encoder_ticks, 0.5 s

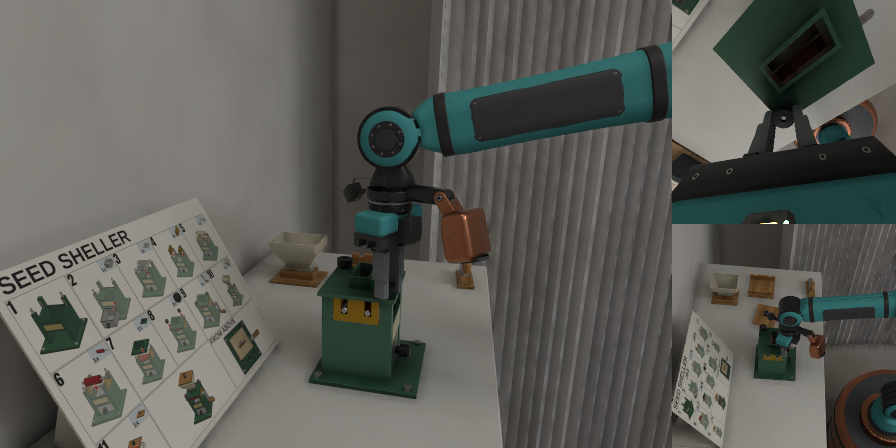R joints 17 -7 110 0 78 -156, 553 -153 164, -1 1 -100, -66 -75 0, 25. Camera 659 550 446, -4 -97 -25, -100 4 1
2245,1967,3298,2051,2933,272,25

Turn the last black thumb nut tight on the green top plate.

2243,1969,3296,2050,2927,1051,0
